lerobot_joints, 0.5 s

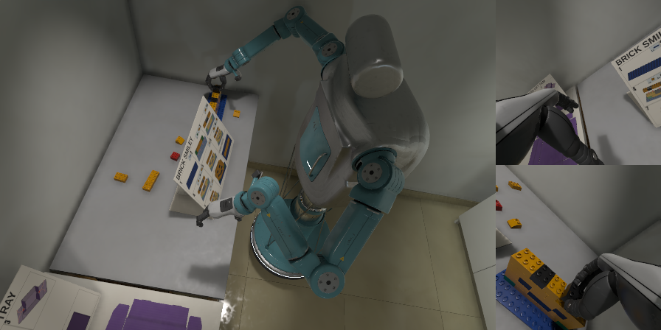R joints 54 80 -90 85 45 -18 55, 427 -545 120, 1 0 -100, 97 -23 1, 27, tips 15 25 124, 21 66 125, 4 67 125. L joints 41 44 -33 126 37 -97 47, 463 233 315, 0 0 -100, -100 0 0, 96, tips 15 12 123, 21 -106 124, 4 -106 125. Torso joints 386. Base. Camera 523 628 1232, -15 -54 -83, -99 11 11
{"right_j1.pos": 53.7, "right_j2.pos": 80.3, "right_j3.pos": -89.7, "right_j4.pos": 85.5, "right_j5.pos": 45.4, "right_j6.pos": -18.4, "right_j7.pos": 55.2, "right_grip.pos": 28, "right_thumb_x.pos": 15.3, "right_thumb_y.pos": 25.1, "right_thumb_z.pos": 124.2, "right_index_x.pos": 20.9, "right_index_y.pos": 66.4, "right_index_z.pos": 125.3, "right_middle_x.pos": 3.9, "right_middle_y.pos": 67.1, "right_middle_z.pos": 125.3, "left_j1.pos": 41.3, "left_j2.pos": 44.1, "left_j3.pos": -32.6, "left_j4.pos": 125.8, "left_j5.pos": 36.6, "left_j6.pos": -96.9, "left_j7.pos": 46.6, "left_grip.pos": 100, "left_thumb_x.pos": 15.2, "left_thumb_y.pos": 12.0, "left_thumb_z.pos": 123.1, "left_index_x.pos": 21.2, "left_index_y.pos": -105.7, "left_index_z.pos": 124.2, "left_middle_x.pos": 4.1, "left_middle_y.pos": -106.2, "left_middle_z.pos": 125.3, "t1.pos": 385.8, "forward.pos": 0.0, "left.pos": 0.0, "turn_left.pos": 0.0}

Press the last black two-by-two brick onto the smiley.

{"right_j1.pos": 51.8, "right_j2.pos": 78.7, "right_j3.pos": -89.1, "right_j4.pos": 83.9, "right_j5.pos": 42.2, "right_j6.pos": -17.6, "right_j7.pos": 58.3, "right_grip.pos": 12, "right_thumb_x.pos": 16.3, "right_thumb_y.pos": 40.6, "right_thumb_z.pos": 120.3, "right_index_x.pos": 20.5, "right_index_y.pos": 55.9, "right_index_z.pos": 122.4, "right_middle_x.pos": 3.8, "right_middle_y.pos": 62.2, "right_middle_z.pos": 123.3, "left_j1.pos": 41.3, "left_j2.pos": 44.2, "left_j3.pos": -32.6, "left_j4.pos": 125.8, "left_j5.pos": 36.6, "left_j6.pos": -96.9, "left_j7.pos": 46.6, "left_grip.pos": 100, "left_thumb_x.pos": 15.2, "left_thumb_y.pos": 12.0, "left_thumb_z.pos": 123.1, "left_index_x.pos": 21.2, "left_index_y.pos": -105.7, "left_index_z.pos": 124.2, "left_middle_x.pos": 4.1, "left_middle_y.pos": -106.2, "left_middle_z.pos": 125.3, "t1.pos": 385.8, "forward.pos": 0.1, "left.pos": 0.0, "turn_left.pos": 0.0}
